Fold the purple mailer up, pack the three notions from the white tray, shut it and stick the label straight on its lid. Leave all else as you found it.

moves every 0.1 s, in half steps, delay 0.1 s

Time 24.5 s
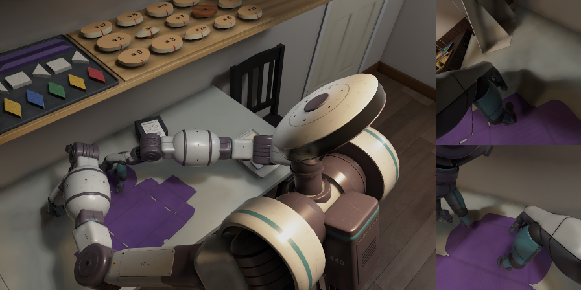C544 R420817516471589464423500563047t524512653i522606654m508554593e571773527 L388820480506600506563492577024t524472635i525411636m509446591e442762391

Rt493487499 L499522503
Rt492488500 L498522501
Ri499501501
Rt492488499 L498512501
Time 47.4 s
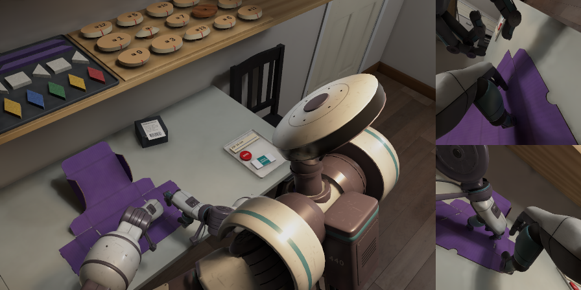C544 R488799471468588534439453564032t523520640i524592641m509555593e611809488 L459819472461587530443503418049t515493652i521402654m509446591e438747327

R548526534500482500500e593462561 L537530520492488497500
R537524524499486498500t499500500 L537530520492488497500
R521514514499492498500t501500499 L527530513493492499500
L513530504
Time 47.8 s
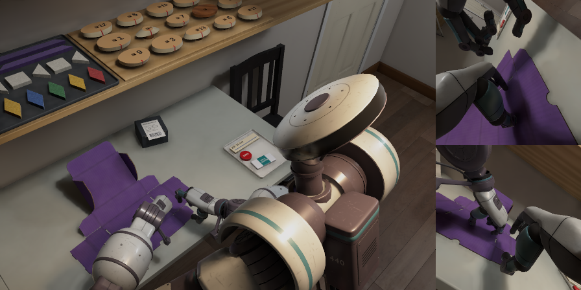C544 R498803476464588531432453557035t522520640i523596641m509555593e630802500 L466819476459587526450503414049t515493652i521402654m509446591e441755332

Rt501500500
R496504502
hold
hold
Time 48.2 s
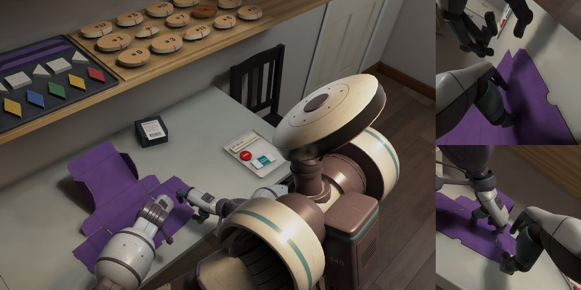C544 R498804476464588530432453556035t523520640i523596641m509555593e632801501 L466819476459587526450503413048t515492652i521402654m509446591e441757333

hold
R498504505
R499506507
R498504505
hold
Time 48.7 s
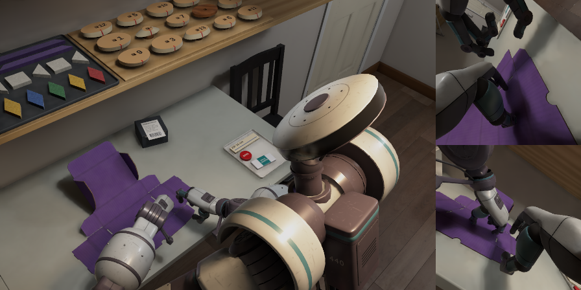C544 R499804477464588530432453556035t523520640i523596641m509555593e632800502 L466819476459587526450503413048t515492652i521402654m509446591e441757333

hold
R496504500 L504508500
R495506498 L499486503
R493506495 L473464518494504496500
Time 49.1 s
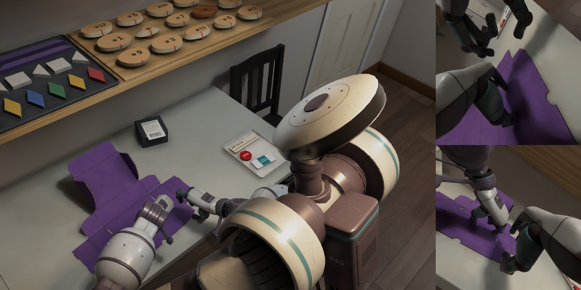C544 R498804477464588530432453556035t523520640i523596641m509555593e632801501 L467819476459588526450502413048t516491653i521399654m509446591e441757333

R493508490 L446446532495508494500t502499500m500500502
R492510488 L428450539494512492500t501500500i501499500
R491512487 L419460543494512492500i500499500
R488514486500502500500 L414464548494512492500
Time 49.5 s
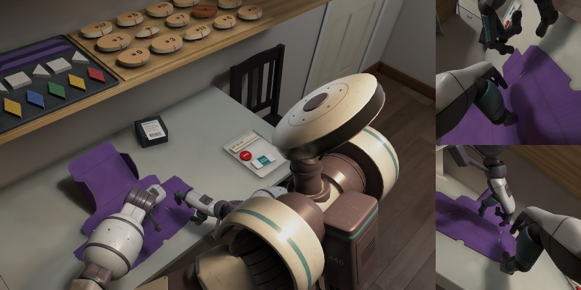C544 R497805475464588530432453556035t523520640i523596641m509555593e631802500 L457810481463590524446501416050t521490653i521394654m509446592e435749339

R487516484e484510486 L413464549494512492500
R486516480e482510487 L414464548494514492500
R485516479e483510484 L419468548495514494500
R485516479498502501500e483512479 L428482543496510496500
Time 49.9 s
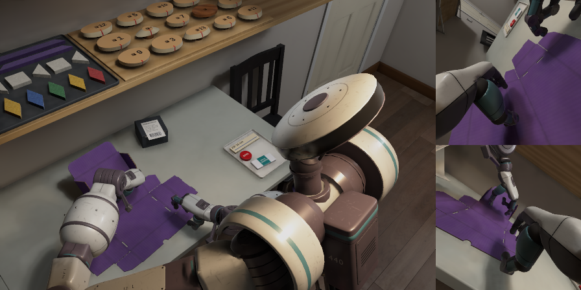C544 R494808472464588531432453557035t523520640i523596641m509555593e627804496 L439802491471593524438500422050t522490653i521394654m509446593e430740349

R485516479 L443500538497506495500
R482518478500502500500 L461520529
R482518478 L472532521
R484516477500502500500 L479538517e503510523
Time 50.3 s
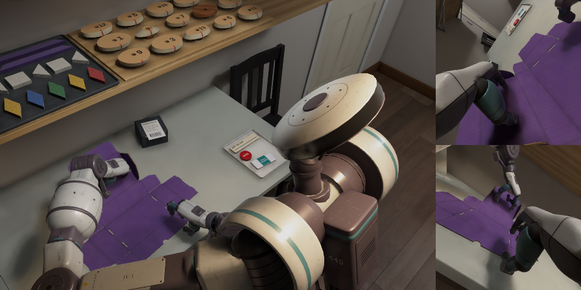C544 R490811468465588531433453558035t523520640i523596641m509555593e623807492 L427801500476594523434501425050t522490653i521394654m509446593e428740359

R484516481 L481534516
R479516497 L489520510501500502500
R473518518e484496508 L500508500
R463510534e477492521 L510484488
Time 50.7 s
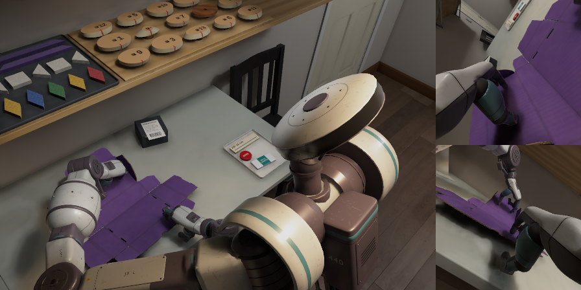C544 R486815465465588532434453559035t523520640i523596641m509555593e620809488 L423807503475594523434501425050t522490653i521394654m509446593e429742363

R459504539e472492521 L522468478499498498500
R471502523e481496512 L532468452494490492500
L538480429489478483500
R500500500 L536502412487466475500
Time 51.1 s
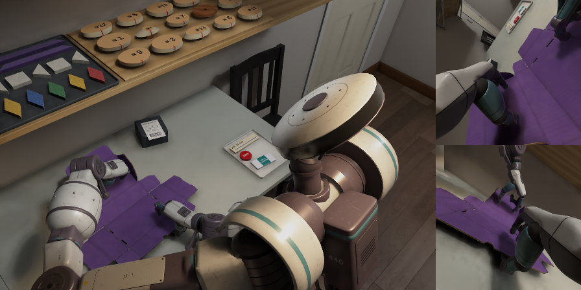C544 R479816471465588531434453559035t523520640i523596641m509555593e615808491 L427802498476595521436501423050t522490653i521394654m509446593e428739357

L534522407485458470500
L527534410484456468500
L523540421484460468500
L516550447487476479500e510500462
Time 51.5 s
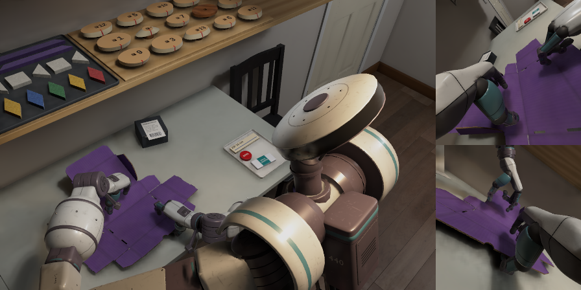C544 R479816471465588531434453558035t523520640i523596641m509555593e615808491 L435805478492599506461502408050t522490653i521394654m509446593e430737341

L509558473494490492500
L503552492
L501544497
L498530501
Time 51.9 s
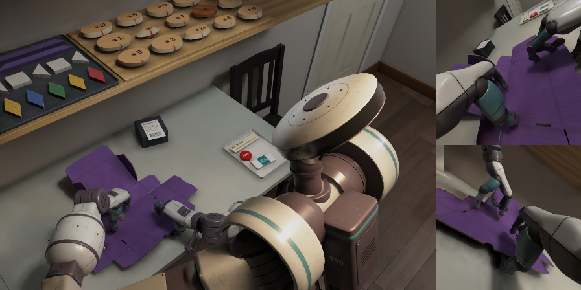C544 R479816471465588531434453559035t523520640i523596641m509555593e615807491 L438816470501600500472500404050t522490653i521394654m509446593e432739336

R500496500 L500528500
R492478506 L499536498t499500500
R479458517t500502499 L499542498
R461450533e454492521 L498542496t498499501i500498501
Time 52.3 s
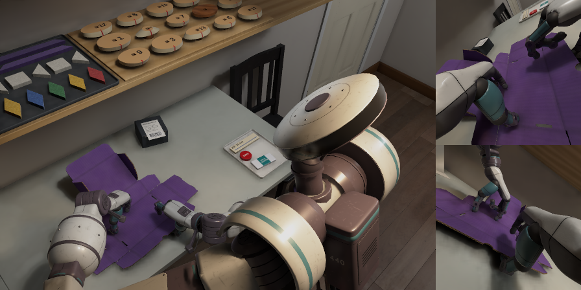C544 R479815472465588532434452558037t523518641i523596641m509555593e615807492 L438818471500600499472500404052t522492653i521394654m509446593e432740337

R443458547e445488528 Lt498498501
R432482557t500504497e448486526 L497540495502502499500
R430510557e459486521 L498540496i501498500
R442536549t500504497e476492514
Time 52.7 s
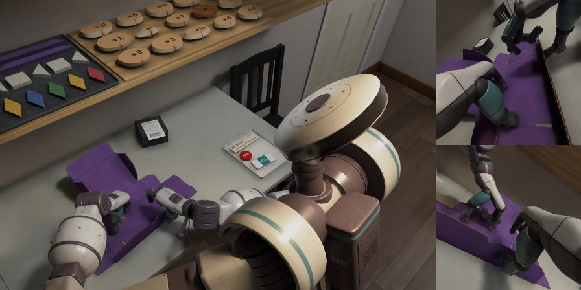C544 R470807480465588532434453558037t523518641i523596641m509555593e605805496 L438818471500600500472500404051t522491653i520394655m509446593e432741337

R460542536 Lt497499500i502498500
R484524517t501502500
R497500504t502499503
R515484486t502498504 Li503501501
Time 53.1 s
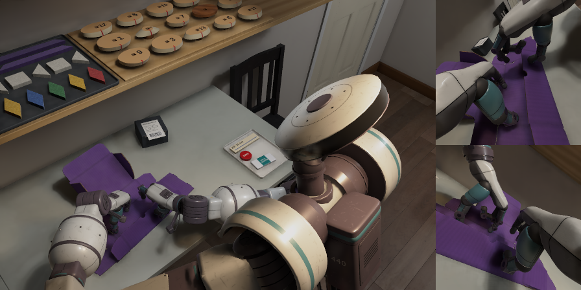C544 R463811485465589531434454559031t522524636i523597641m509555593e602804498 L438818471499600500473499404051t521490653i520392654m509446593e432741337

R532476470500500500500t502497503e517506494 Lt499500501i503501501
R543486461496500496500t500498502e518506491
R543502460493500490500t499498502e515508486
R535514467488500486500e510508484 Li502501500
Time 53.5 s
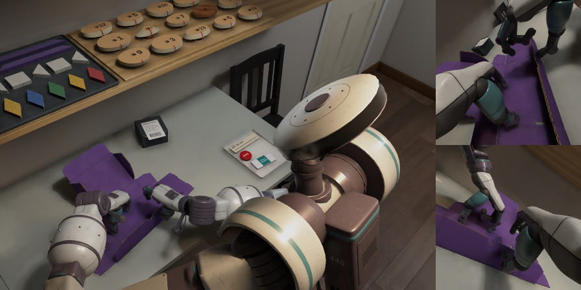C544 R470806480466589530433455559034t523521640i523597641m509555593e604805496 L437818471500600500473500404051t522490653i521392655m509446593e432741337

R522518478487500484500t501499500
R511512490492500488500t501500499 Li502502500
R501506497 Lt497500500
hold
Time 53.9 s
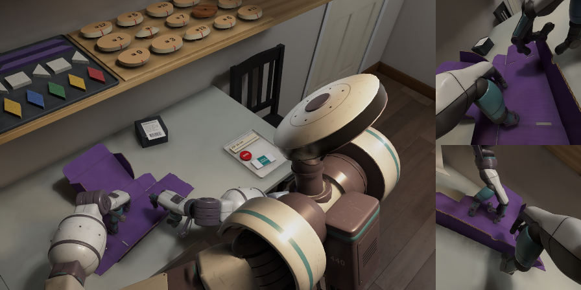C544 R476809474474594523430465562035t523520640i523597641m509555593e606806494 L437818471500600499473499404052t522491654i521392654m509446593e432741337

hold
Li502502501
Li502503501
R494502501 Lt497499499
R492502502
hold
